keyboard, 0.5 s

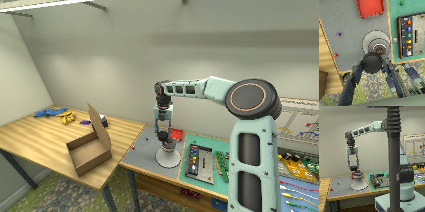R 21 467 529, 0 100 0, 97 -1 -23, 56. Camera 673, 0 47 88, 100 0 0

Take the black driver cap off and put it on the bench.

> a69 f74 s17 e12 x11
